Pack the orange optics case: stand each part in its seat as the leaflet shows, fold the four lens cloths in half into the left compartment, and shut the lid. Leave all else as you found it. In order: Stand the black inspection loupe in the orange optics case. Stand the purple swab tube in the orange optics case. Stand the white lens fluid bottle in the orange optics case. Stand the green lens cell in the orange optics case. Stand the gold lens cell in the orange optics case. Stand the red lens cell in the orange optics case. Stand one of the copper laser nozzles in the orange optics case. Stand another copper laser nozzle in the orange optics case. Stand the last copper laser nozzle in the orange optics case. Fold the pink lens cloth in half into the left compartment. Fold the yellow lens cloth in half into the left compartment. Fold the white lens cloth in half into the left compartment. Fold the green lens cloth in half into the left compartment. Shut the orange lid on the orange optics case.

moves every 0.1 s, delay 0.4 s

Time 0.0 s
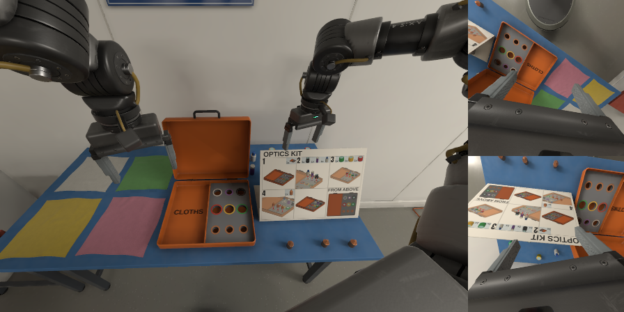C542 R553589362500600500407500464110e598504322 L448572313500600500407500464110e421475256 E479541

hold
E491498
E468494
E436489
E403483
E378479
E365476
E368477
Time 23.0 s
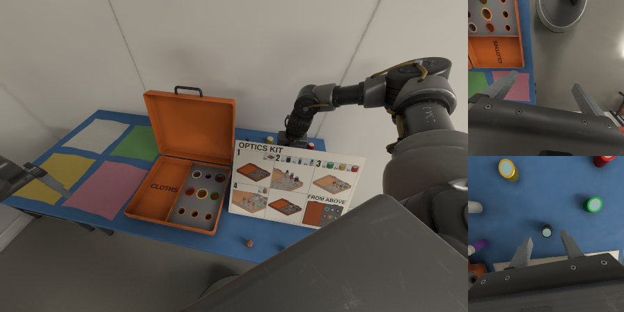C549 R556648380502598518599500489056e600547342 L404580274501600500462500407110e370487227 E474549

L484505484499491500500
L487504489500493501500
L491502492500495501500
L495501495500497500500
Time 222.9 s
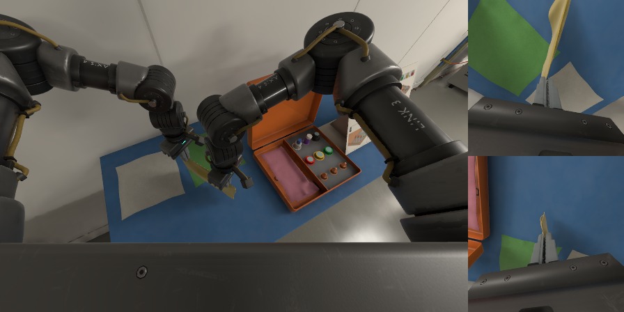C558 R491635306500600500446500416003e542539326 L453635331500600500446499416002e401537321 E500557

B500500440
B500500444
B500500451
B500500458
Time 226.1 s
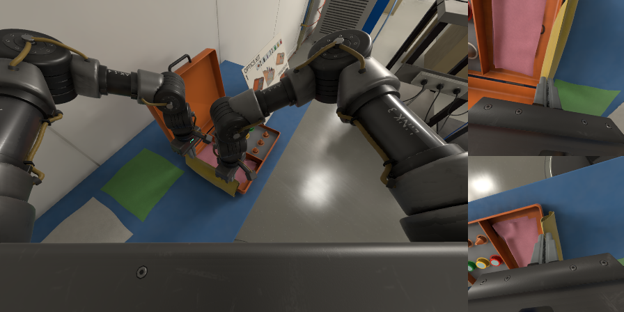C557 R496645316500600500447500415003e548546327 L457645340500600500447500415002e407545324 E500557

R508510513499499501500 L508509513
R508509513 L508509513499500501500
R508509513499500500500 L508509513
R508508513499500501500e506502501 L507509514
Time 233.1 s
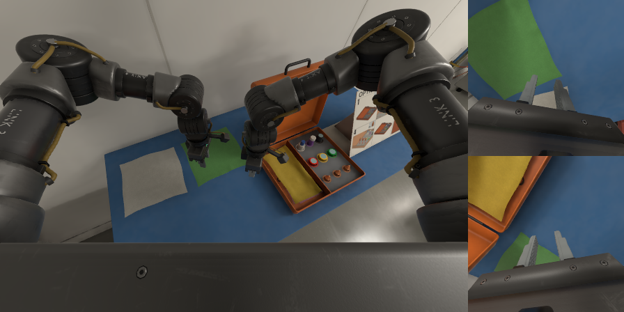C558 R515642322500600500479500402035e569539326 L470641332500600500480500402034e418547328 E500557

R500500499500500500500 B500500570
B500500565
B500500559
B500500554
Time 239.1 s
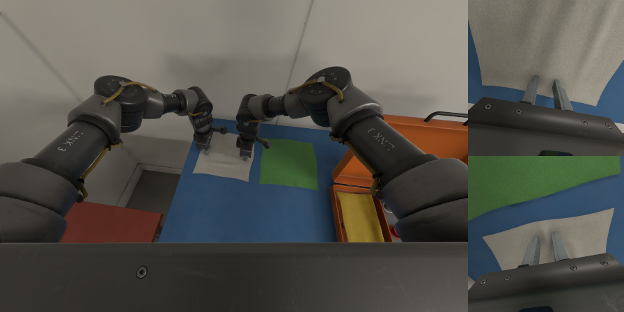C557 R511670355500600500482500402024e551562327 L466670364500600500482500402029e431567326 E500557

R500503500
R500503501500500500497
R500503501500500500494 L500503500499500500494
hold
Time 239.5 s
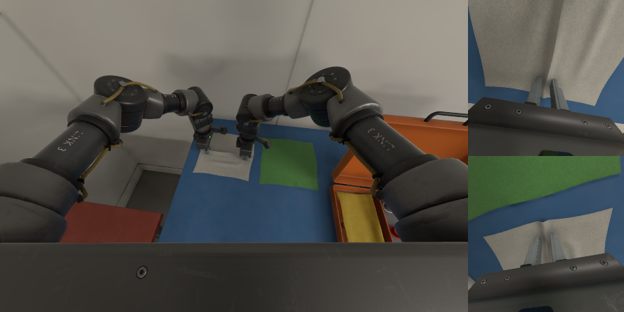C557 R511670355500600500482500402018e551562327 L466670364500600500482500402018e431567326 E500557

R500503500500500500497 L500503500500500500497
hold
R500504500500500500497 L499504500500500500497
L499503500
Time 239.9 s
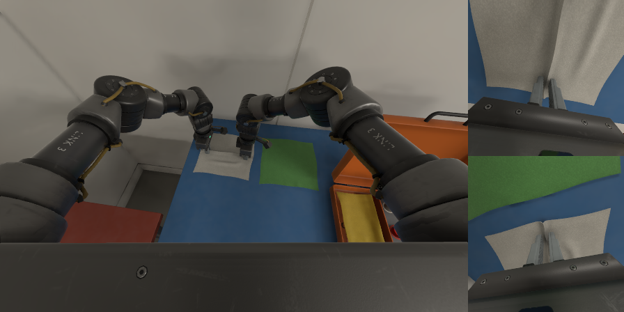C557 R511670355500600500482500402013e551562327 L466670364500600500482500402012e432567326 E500557

R500503501500500500504 L499503500499500500505
hold
R500503501500500500495 L499503500500500500495
hold
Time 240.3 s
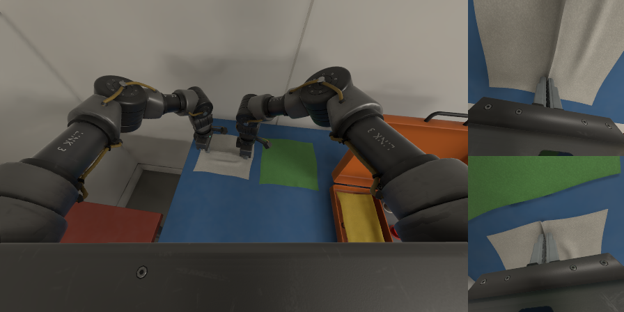C557 R511670355500600500482500402004e551562327 L466670364500600500482500402003e431567326 E500557

hold
hold
hold
hold
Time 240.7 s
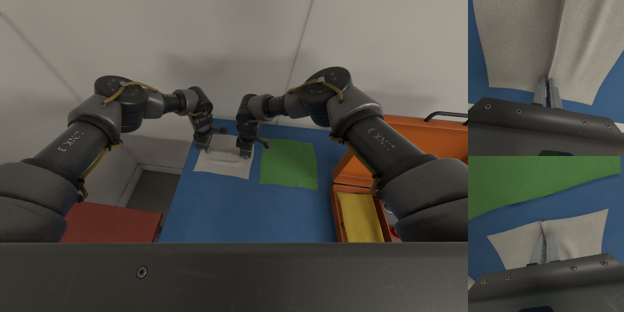C557 R511670355500600500482500402005e551562327 L466670364500600500482500402005e431567326 E500557

L500504500
hold
hold
L499503500
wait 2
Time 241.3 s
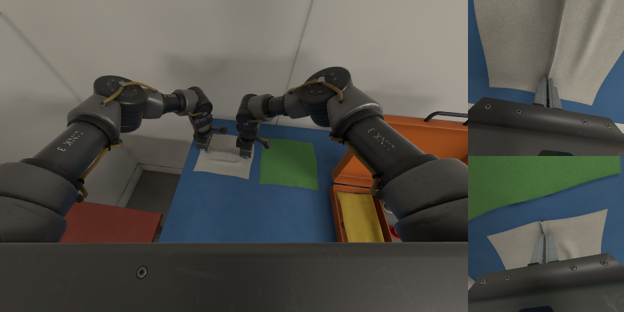C557 R511670355500600500482500402003e551562327 L466670364500600500482500402002e431567326 E500557

hold
R500502500 L500502500
L500501500
R500501500
L499500500
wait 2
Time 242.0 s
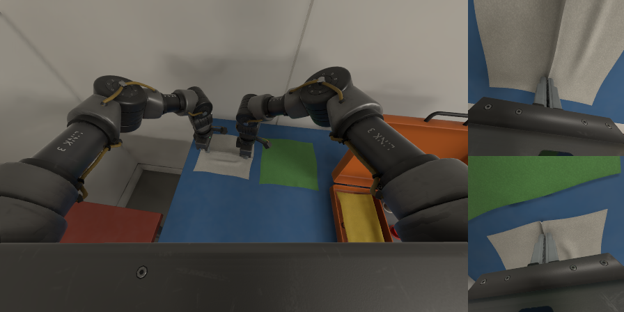C557 R511670355500600500482500402002e551562327 L466670364500600500482500402002e431567326 E500557

hold
R500494500 L500494500
R500487500 L500487499
R500479499 L500479499
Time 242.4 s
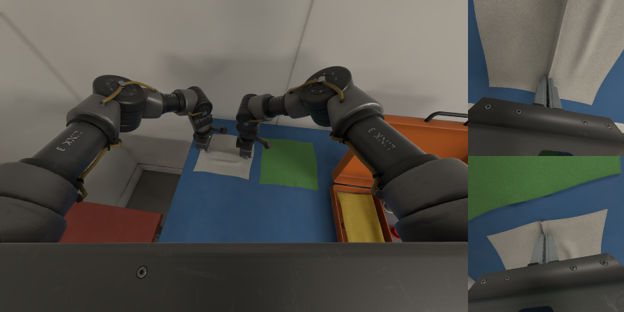C557 R511670355500600500482500402002e551562326 L466670363500600500482500402002e431567326 E500557

R500473498 L500474498
R500471497 L500471497
R500470498 L500470497
R500470498 L500469498
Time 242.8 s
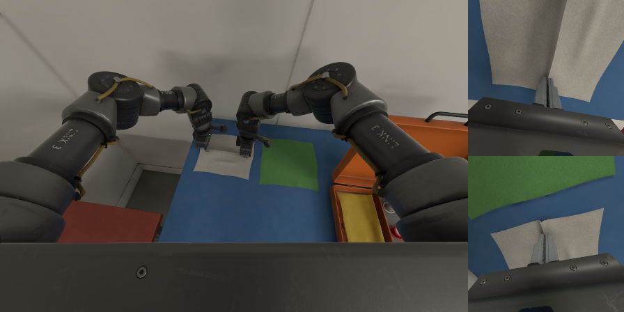C558 R511666355500600500482500402002e552560327 L466666363500600500482500402002e430565326 E500557

R498470496499501500500e504476501 L499469497
R496471491499502500500e504476501 L497471494499502501500
R494473485500503500500 L495474490499504501500
R491479478500505500500 L493479485500505500500
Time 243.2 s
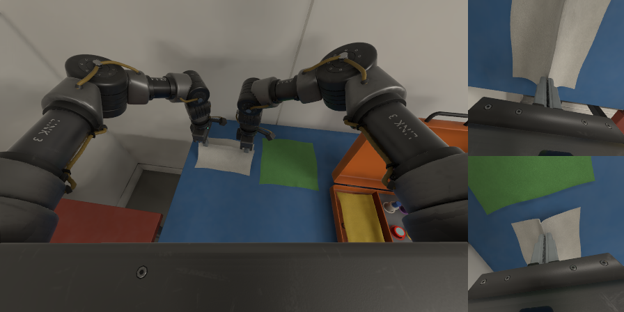C557 R511654354500600500482500402002e556552328 L466654362500600501482501402002e426556327 E500557

R489486472499506500500 L491486481500506500500
R486491469500507500500 L489491480500507500500
R485495466500508500500 L489495479499508500500
R484497466499508500500e489498499 L489496479499508500500
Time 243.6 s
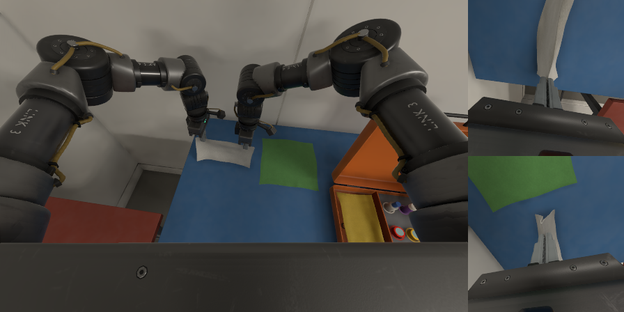C557 R509643349500600500478500402002e558542328 L465642359500600500478500402002e421548327 E500557

R485497466499508500500e488499499 L489496478500508500500
R484496466500508500500 L490496478500508500500
R484496466500509500500 L490497478500509500500
R485496466500509500500 L490497478499509500500
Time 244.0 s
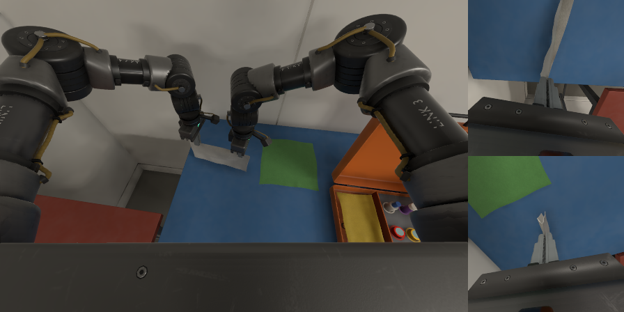C558 R504639336500600500468500405002e557541328 L460639350500600500468500405002e413544325 E500557

R484496467500508500500 L490496478499508500500
R485497470499507500500 L491496480500507500500
R488497475499506500500 L492497483500506500500
R491498481500505500500 L494499488499505500500
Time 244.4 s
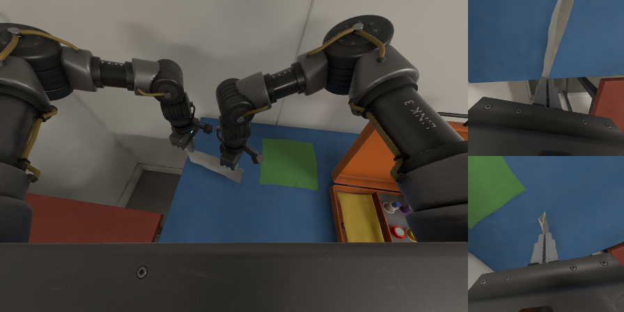C557 R497637322500600500456500410002e552541328 L456637341500600500456500410002e405542323 E500557

R494499487500503500500 L497499492499503500500
R497500493 L499499495
hold
R500500500500501500500 L500500500
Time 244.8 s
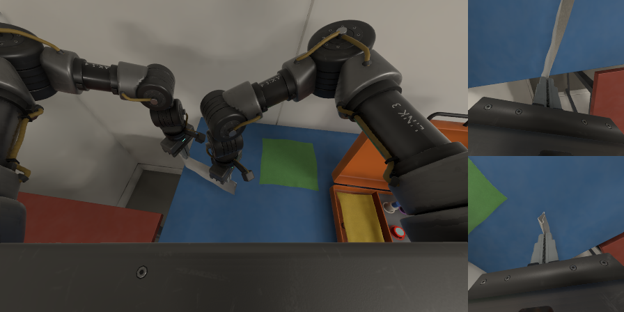C557 R491636310500600500448500415002e545542327 L452636333500600500448500415002e400540322 E500557

L500500500500501500500
hold
hold
hold
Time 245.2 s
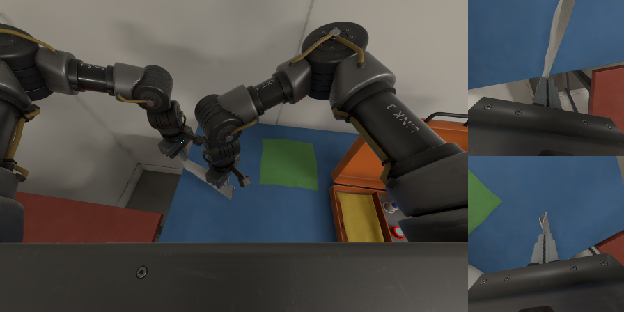C557 R490636307500600500446500416002e542542326 L452636332500600500447500416002e398540321 E500557

hold
hold
hold
hold
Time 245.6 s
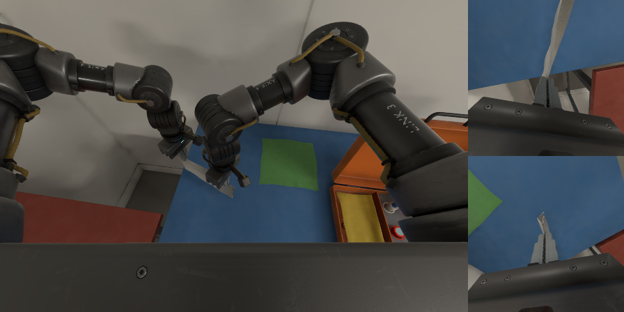C557 R490636307500600500446500416002e542542326 L451636332500600500446500416002e398540321 E500557

hold
hold
hold
hold
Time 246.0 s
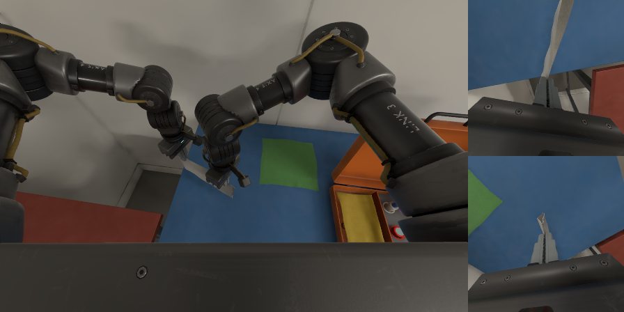C557 R490636307500600500446500416002e542542326 L451636332500600500446500416002e398540321 E500557

hold
B500500499
B500500495
B500500486
B500500477
R502499500 L502500501 B500500468
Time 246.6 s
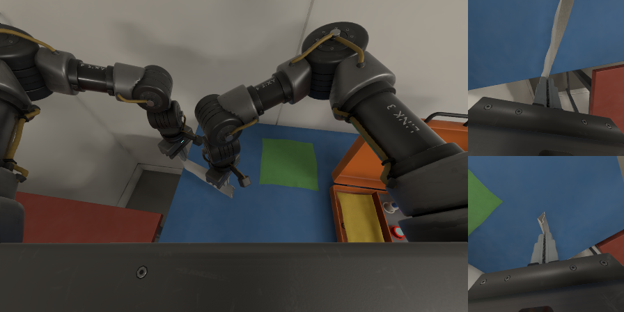C557 R490636307500600500446500416002e542542326 L451636332500600500446500416002e398540321 E500557

B500500460
R502500500 B500500453
B500500447
B500500441
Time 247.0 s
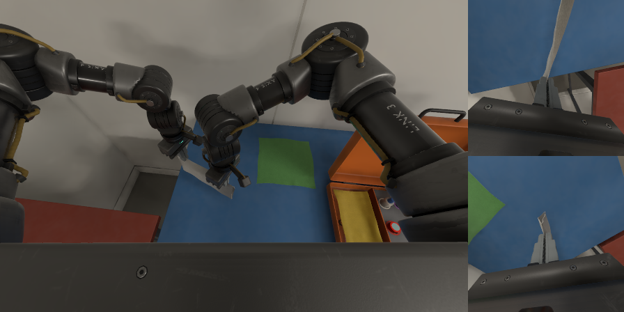C557 R490636307500600500446500416002e543542326 L452636332500600500446500416002e399540321 E500557

B500500434
B500500430
L502499500 B500500425
B500500423
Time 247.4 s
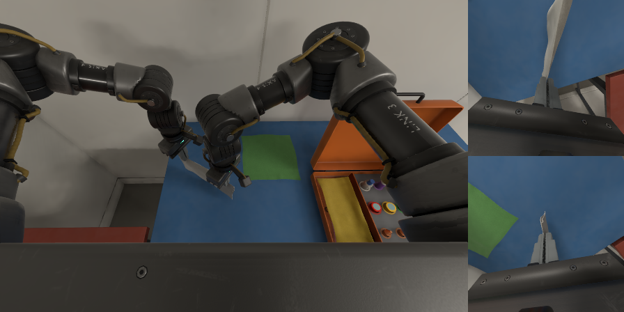C558 R490636307500600500446500416002e542542326 L452636332500600499446500416002e398540321 E500557

B500500421
L500500499 B500500419
B500500418
B500500421
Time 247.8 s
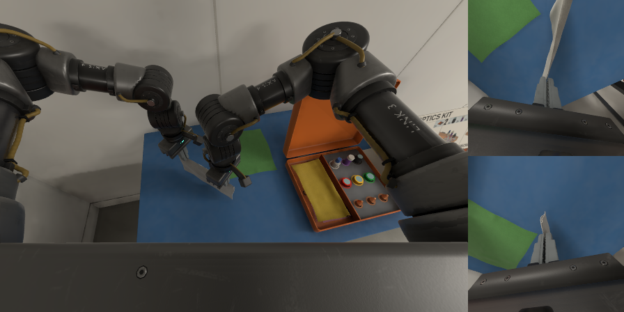C558 R490636307500600500446500416002e543542326 L452636332500600499446500416002e399540321 E500557

B500500423
B500500423
B500500427
B500500433
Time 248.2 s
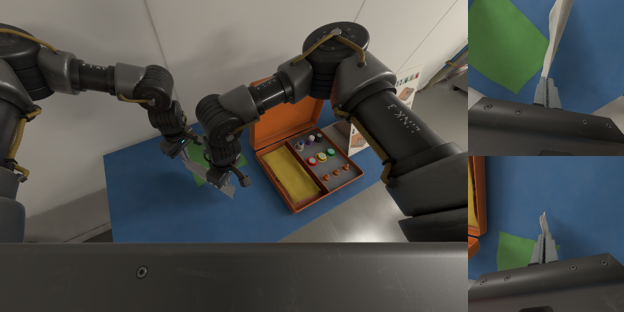C558 R490636307500600500446500416002e543542326 L452636332500600499446500416002e399540321 E500557

B500500438
B500500445
B500500451
B500500458
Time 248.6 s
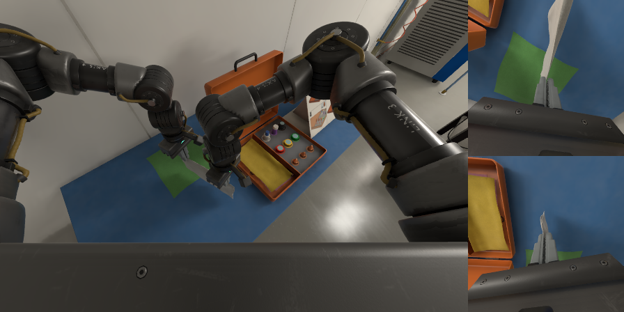C558 R490636307500600500446500416003e542542326 L452636332500600499446499416002e399540321 E500557

L499500500 B500500465
B500500473
L498500499 B500500482
B500500490
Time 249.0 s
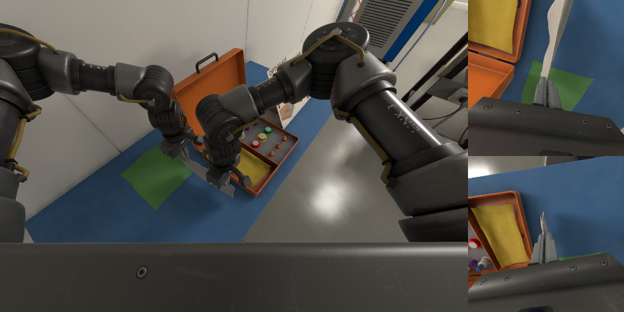C558 R490636307500600500446500416002e542542326 L452636332500600499446499416002e399540321 E500557

R498500499
hold
hold
hold
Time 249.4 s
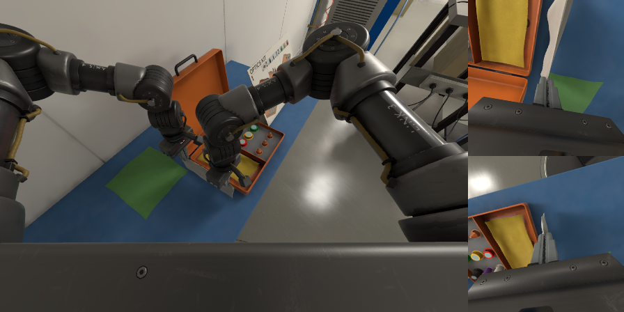C558 R490636307500600500446500416002e542542326 L452636332500600499446499416002e398540321 E500557

hold
hold
hold
hold
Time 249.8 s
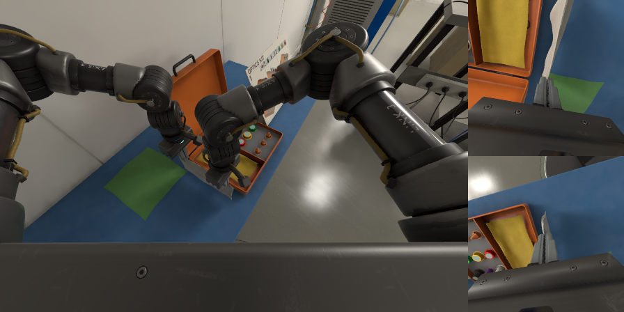C557 R490636307500600500446500416002e542542326 L452636332500600499446500416002e398540321 E500557

hold
hold
hold
hold
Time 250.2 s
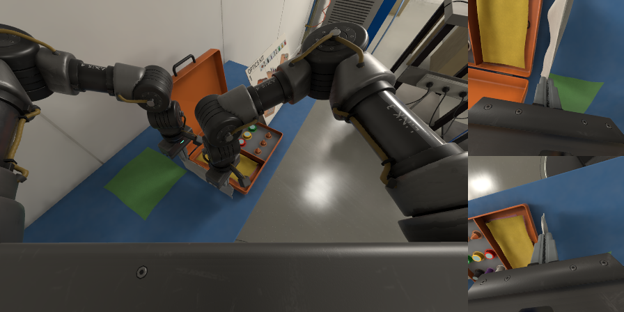C557 R490636307500600500446500416002e542542326 L452636332500600499446500416002e398540321 E500557

hold
hold
hold
hold
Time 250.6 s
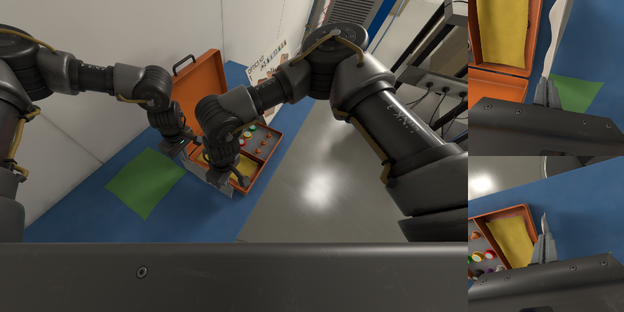C557 R490636307500600500446500416002e542542326 L452636332500600499446500416002e398540321 E500557

hold
R503504504 L503504504
R506508508 L505508508
R507511510 L507511510
R508511511 L507511511
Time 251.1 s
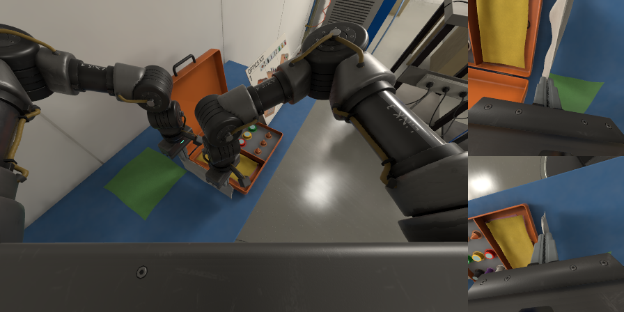C557 R490636307500600500446500416002e542542326 L452636332500600499446500416002e398540321 E500557

R508511512 L507512512
R508512512 L508512512
R508512511 L508511511
R508512511 L508511511
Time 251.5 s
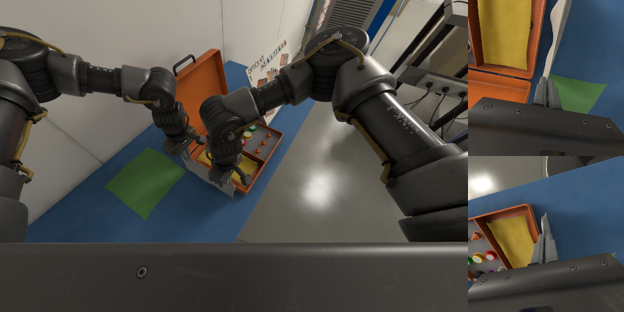C557 R492639310500600500446500416002e544545327 L453639334500600499446499416002e401542322 E500557

R508511511 L507512511
R508511512 L508511512
R508511512 L508510512
R509510512 L508510512
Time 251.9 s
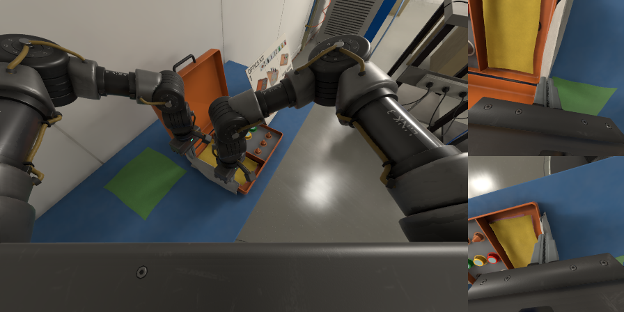C557 R495644315500600500446500416002e548548327 L457644339500600499446499416002e406546324 E500557

R509509512 L508510512500499501500
R509509513499500501500 L508509513
R509509513 L508509513
R509509513499500501500 L508509513499501500500
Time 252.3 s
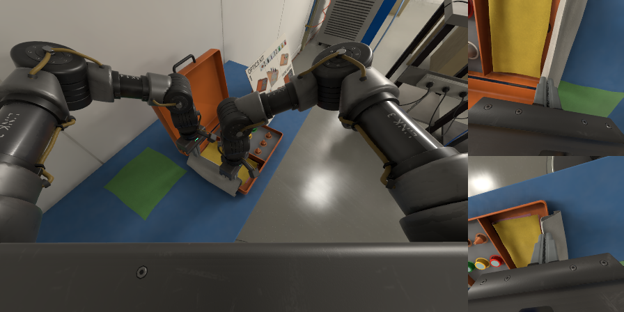C557 R498649320500600500446500416002e552551328 L460649344500600499446499416002e411550325 E500557

R508508513 L508508514499500501500
R509508513499500500500e507501500 L509508514499500501500
R509508513499500500500 L509508513
R508508513499500501500 L508508513499500501500
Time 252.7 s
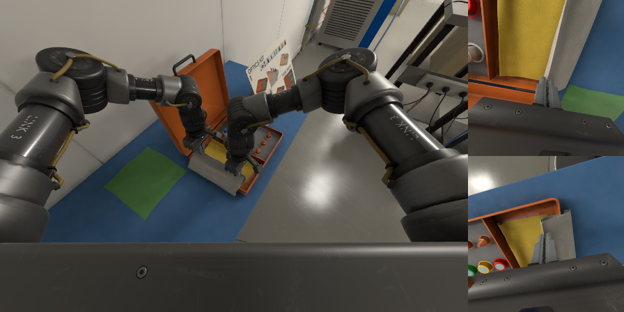C557 R502653325499600499446498416002e556554328 L463653350499600499447499415002e417553326 E500557

R509507512499500501500 L508507513
R509507513498500501500 L509506513499500501500
R509506514498500501500 L509506514499500501500
R509505514498500501500 L508506514499500502500
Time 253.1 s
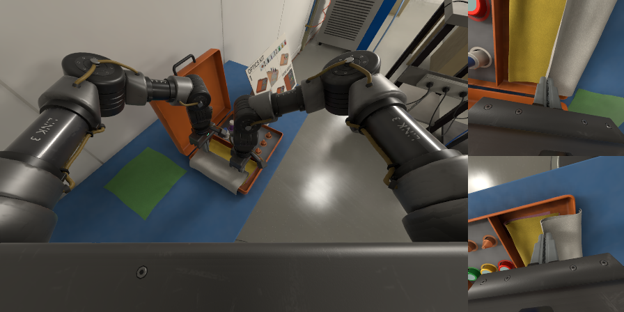C558 R506656331498600497446497416002e559555328 L467656356498600497446497416002e426556327 E500557

R509504513499500501500 L508504513499500502500
R509503512499500501500 L508503513499501502500
R507502511499500501500 L507503511499501501500
R506502509498500501500 L506502509499500501500
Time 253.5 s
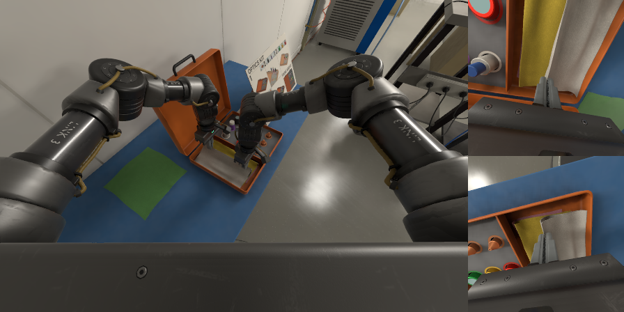C557 R509659337497600495446494416003e562557328 L471659361497600495447494416002e436559327 E500557

R505502507 L504501507499500501500
R504501505 L503501506
L502501503
hold
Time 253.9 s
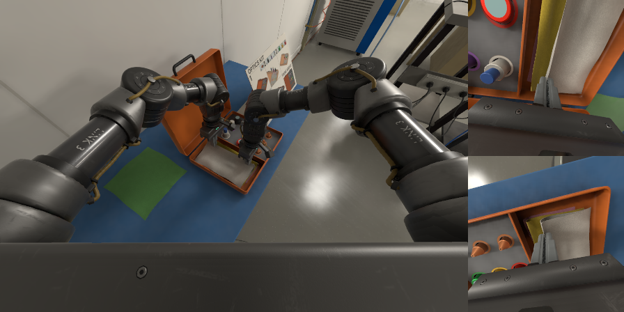C558 R513661342495600493447491416003e564558328 L474661367495600493446491416002e449563325 E500557

hold
hold
R500500500499500500518 L499500500499500500518
hold
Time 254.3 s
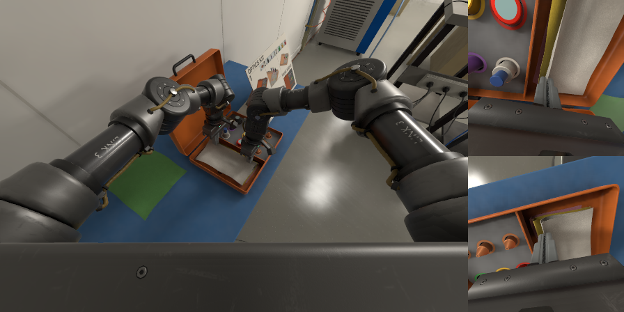C558 R514661345495599492447490416003e564558328 L476661369494599491446490416002e457566322 E500557

L500500500500500500500
hold
hold
hold
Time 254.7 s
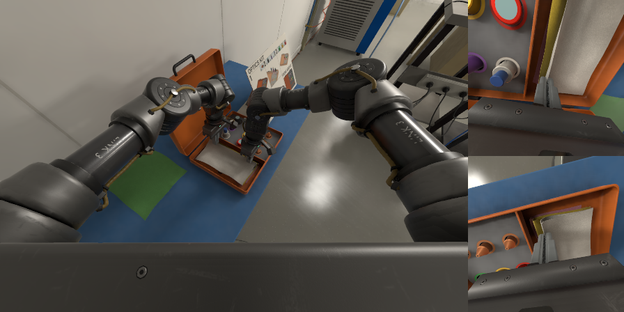C557 R514661345495599491447490416003e564558328 L476661369494599491447489416002e458566322 E500557

hold
hold
hold
R499494500502500500500 L500493499501500499500
